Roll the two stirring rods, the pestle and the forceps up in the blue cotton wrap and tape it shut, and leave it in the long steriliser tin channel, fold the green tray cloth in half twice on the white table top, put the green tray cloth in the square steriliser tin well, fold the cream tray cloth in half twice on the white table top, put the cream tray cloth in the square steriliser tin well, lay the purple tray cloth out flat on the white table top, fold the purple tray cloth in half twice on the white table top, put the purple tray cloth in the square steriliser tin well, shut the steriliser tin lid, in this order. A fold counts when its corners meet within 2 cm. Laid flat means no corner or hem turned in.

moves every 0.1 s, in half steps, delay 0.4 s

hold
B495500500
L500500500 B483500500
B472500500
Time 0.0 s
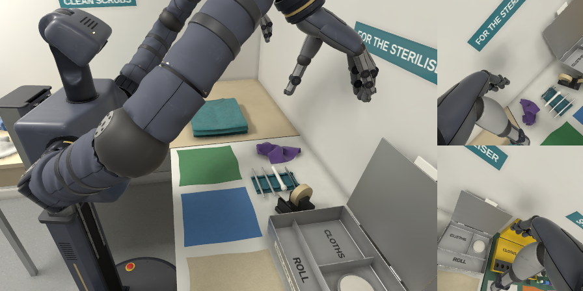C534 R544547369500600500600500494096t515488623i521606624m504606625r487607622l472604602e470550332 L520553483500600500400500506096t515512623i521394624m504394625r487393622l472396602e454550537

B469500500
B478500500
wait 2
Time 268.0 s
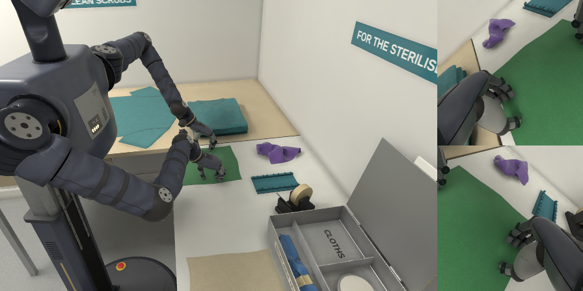C534 R488684475497600508596501527035t515522624i521572625m504571625r487572622l472575609e457630384 L480684523500600492400499494034t515478625i521429626m504429625r487428622l472426610e415577562

Rt501503500i500496500m500499501r500494500l500494500 Lt500495500
Rt501508499i500495499m500499501 Lt500496499i500504499m500501500r500508500l500507500
Rt501510497i500495498m500498500r500496500l500496500 Lt500492498i500507498m500503500r500508500l500508500
Lt500492497
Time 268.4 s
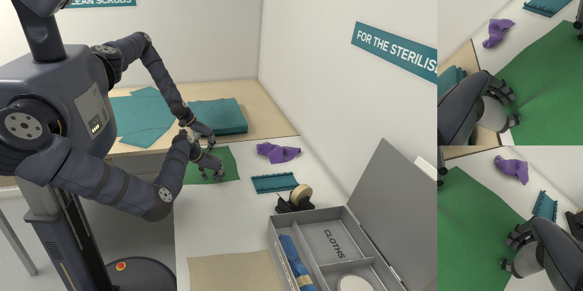C534 R488684475497600508596501527023t515528624i521567625m504566624r487566622l472568609e457630384 L480684523500600492400499494021t515473625i521436626m504438625r487435622l472435610e415577562

Rt500506498i500497499r500498500l500498500 Lt500496499
Lr500502500l500501500
Ri500499500 Lt500503501i500499501
Ri500499500m500500501r500499500l500499500 Ll500501500
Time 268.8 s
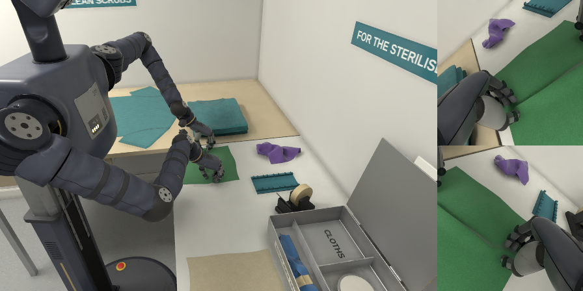C534 R488684475497600508596501527012t516535623i521561625m504562624r487560622l472562609e457630384 L480684523500600491400499494011t516467624i521442625m504440624r487443622l472441609e415577562

Rt500501500m500499500 Lt500503501
Ri500499500r500499500 Lr500501500l500502500
Ll500501500
Rt500496501i500503501m500503501r500503500l500503500 Lt500504501i500496501m500496502r500496500l499496501
Rt499487503i500510502m500509502r500510500l500509500 Lt499509501i500489501m500490502r500489500l499489501
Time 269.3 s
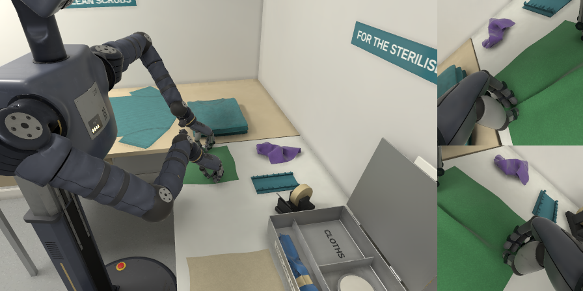C534 R488684475496600508596501527003t516541621i521557624m504560624r487557622l472559609e457630384 L480684523500600491400499494007t516465623i521444625m504442624r487447622l473445609e415577562

Rt499482503i500514502m500512502r500515500l499513500 Lt499512500i500485500m500486501r501485500l499484501
Rt499485502i500512501m500512502r500513500l500512500 Lt500512500i500486500m500486501r501489499l501485500
Ri500508500m500510501 Lt500509500i500489500m500488501r500490500l501492499
Ri500505500m500508501r500502500 Lt500506501i500493500m499491502l501495499
Ri500502500m499507502 Li500495500m499493502
Ri501500500m499506502 Lt500502500m499494502
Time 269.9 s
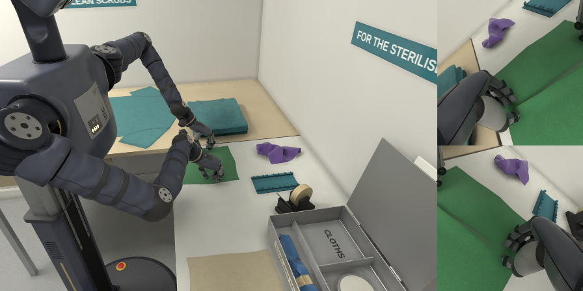C534 R487684475496600508596501527019t515530624i521565625m504564624r487566622l472567609e457630384 L480684523500600491400499494020t515472624i521436625m504437624r487438622l471435610e415577562

Ri500499500 Li500501500
Lt500495499i500501500m500497501r500503500l500503500
Rm500505502 Lt501489499i500504500m500500501
Lt501486498i500505499m500501500
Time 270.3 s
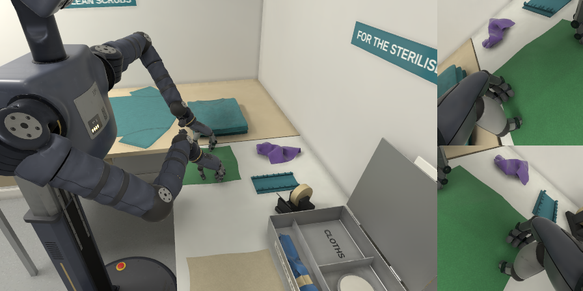C534 R487684475497600508596501527035t515522624i521573625m504572624r487573622l472574609e457630384 L480684523500600491400499494038t515480625i521425625m504428624r487428622l472426609e415577562

hold
Lm500502501r500502500l500502500
Rm500504503 Lt500501501m500501501
R502502498 L498498500t499504501i500499501l500502500
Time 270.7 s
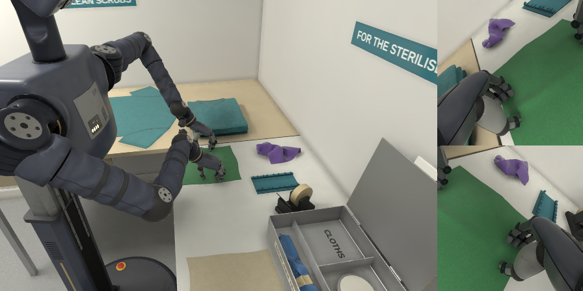C534 R487684475497600508596501527035t515522624i521572625m504573624r487572622l472574609e457630384 L480684523500600491400499494031t515474624i521427625m504428624r487430622l472428609e415577562

R502494498498498500500 L498492500500500502500r500501500l500502500
R502494500496498500500 L500492502502500502500r500502500l500502500
R502496500496498498500m500501500 L500494502504502500500t500508501i500499500m500498500r500495500l500495500
R500496500496498498500m500497498 L500496500506502499500
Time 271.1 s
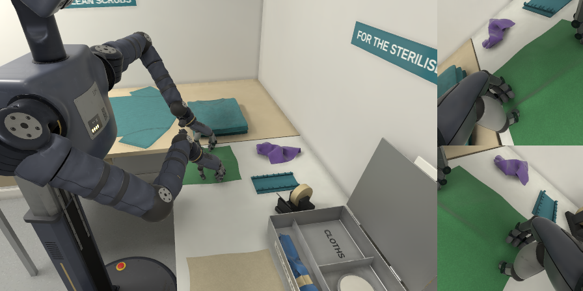C534 R488684475497600508596501527035t515522624i521572625m504573625r487572622l472574609e457630384 L480684523500600491400499494023t516468623i521430624m504430624r487432622l472430609e415577562

R500498500496498498500m500496498 L500498500506502499500
R500498500496498496500 L500500498506502499500
R500498500496498496500 L500500500506502499500
R498498500496498498500 L500498500506502499500
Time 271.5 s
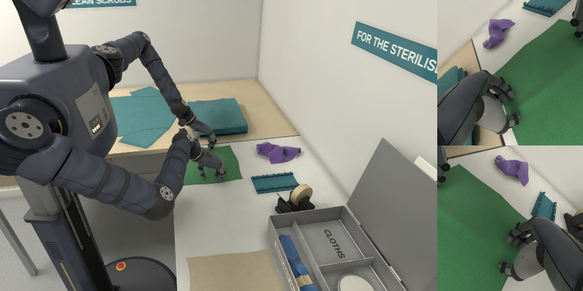C534 R488683475497600505596501529037t515522624i521572625m504576627r487572622l472574609e457630384 L480683524499600494400499494030t515474624i521429625m504429625r487431622l472429609e414577562

R498500498496498498500 L498498500504502500500
R500500498
L500500500502500500500
hold
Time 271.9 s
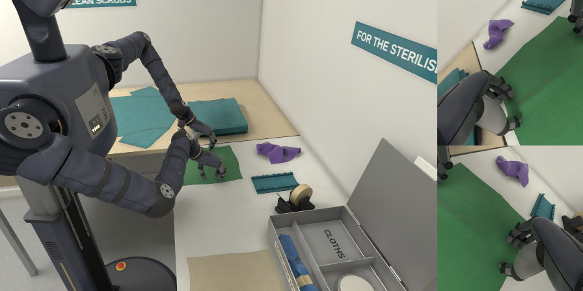C534 R488683475499600502595500530035t515522624i521572625m504572625r487572622l472574609e458629385 L480683524500600498400500496035t515478624i521428625m504428625r487428622l472426609e414577562

R500500500
Rt500498500i500501500m500501500r500502500l500502500 Lt500502500i500498500m500499500r500498500l500498500
Rt500492500i500507500m500507500r500507500l500508500 Lt500508500i500492500m500493500r500493500l500493500
Rr500507500 Li500493500
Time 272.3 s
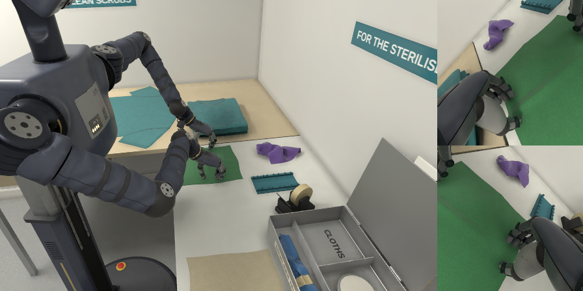C534 R488683475500600501595500531035t515522624i521572625m504572625r487572622l472574609e458628386 L479683524500600500400500496035t515478624i521428625m504428625r487428622l472426609e414577562

Ll500495500
hold
hold
hold
hold
